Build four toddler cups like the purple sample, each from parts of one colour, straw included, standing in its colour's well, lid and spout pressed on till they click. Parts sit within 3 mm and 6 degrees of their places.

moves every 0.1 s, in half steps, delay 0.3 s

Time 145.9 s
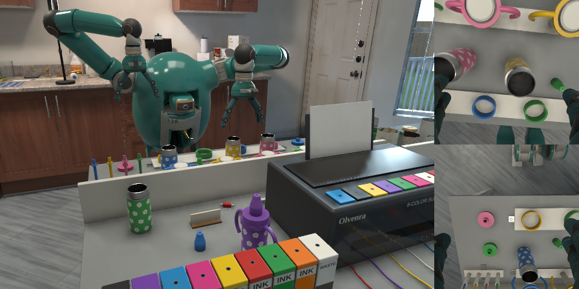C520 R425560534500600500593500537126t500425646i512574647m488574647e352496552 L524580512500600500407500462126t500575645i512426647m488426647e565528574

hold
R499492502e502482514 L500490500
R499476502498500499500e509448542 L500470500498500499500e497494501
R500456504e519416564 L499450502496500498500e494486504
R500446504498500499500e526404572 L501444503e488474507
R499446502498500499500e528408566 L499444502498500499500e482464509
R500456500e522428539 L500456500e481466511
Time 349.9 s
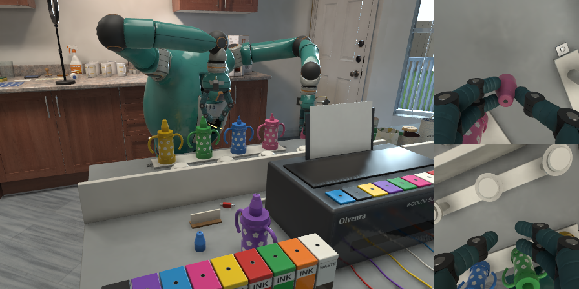C520 R499570491498600499400498499020t500481645i512518647m488518646e430504469 L590597539500600499481499402014t500517645i512485647m488486647e600517613

L431436558
L434438555
L447468543
L463500528
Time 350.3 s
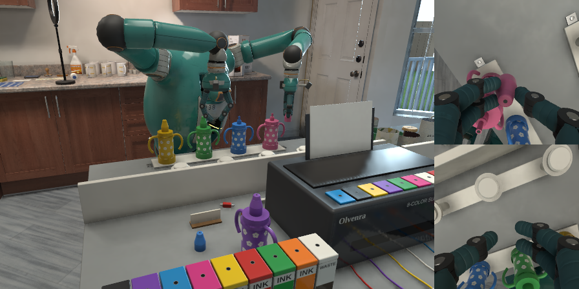C520 R499570491498600499400498499020t500481645i512518647m488518646e430505468 L573581553500600499481499402014t500517645i512485647m488486647e599507622

L482510513
L496506504
hold
hold
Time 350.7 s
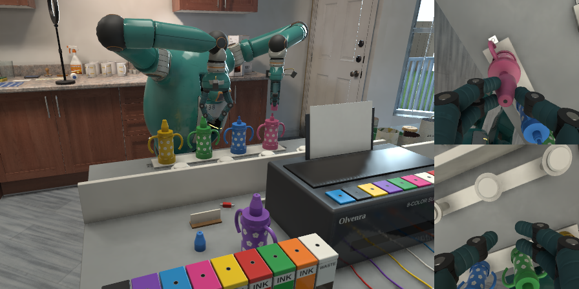C520 R499570491499600499400499499020t500481645i512518647m488518646e430505468 L561573563501600499481499402014t500517645i512485647m488486647e598503627

L499512499503502500500
L497524497504502499500
L497528497
L499526499e500504492
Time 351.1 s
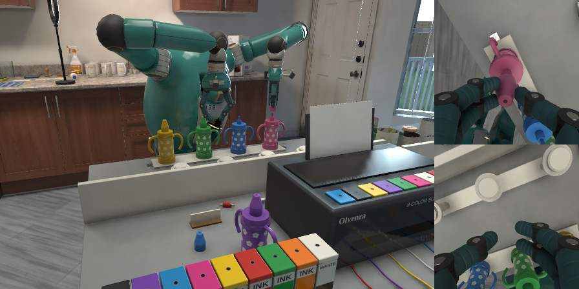C520 R499570491499600499400499499020t500481645i512518647m488518646e430505468 L561574563500600499481499402014t500517645i512485647m488486647e598503628

L500526500
L500524500
L500524500
L500520500
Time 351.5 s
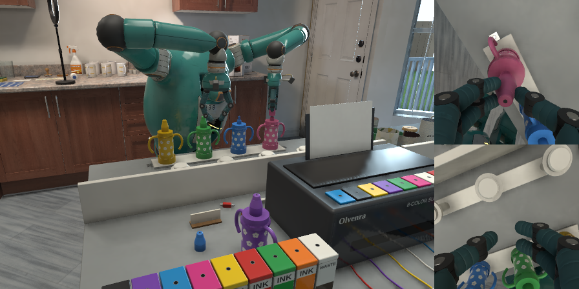C520 R499570491499600499400498499020t500481645i512518647m488518646e430504468 L560580563501600501480501402014t500517645i512485647m488486647e598505624

L500520500
L500520500
L500526500
L500530500
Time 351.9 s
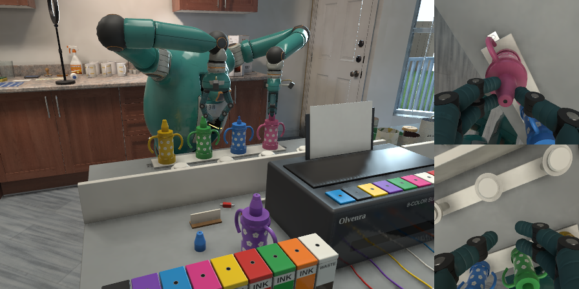C520 R499570491498600499400498499020t500481645i512518647m488518646e430504468 L560585563501600501480501402014t500517645i512485646m488486647e599507623

L499530501
L500528503
L500518503
L500506503
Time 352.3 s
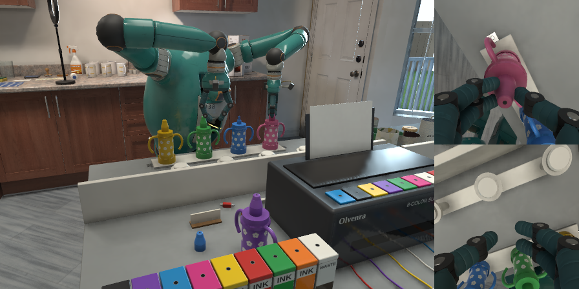C520 R499570492499600499400499499020t500481645i512518647m488518646e430504469 L560586563501600501480501402014t500516644i512484646m488485646e599508623

R501496499501500499500 L500496503
L499488501
R500498500500500500500
L500492500
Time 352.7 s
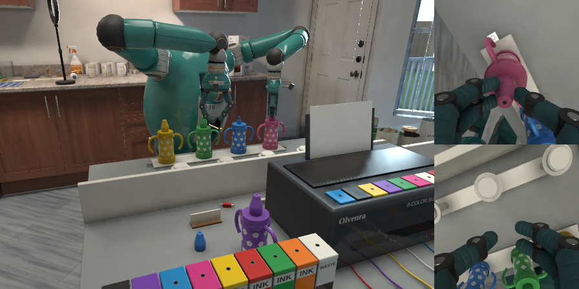C520 R499570491498600499400498499020t500481645i512518647m488518646e430505468 L560585563501600501480501402014t500516644i512484646m488485646e599508623

hold
hold
hold
L500506500
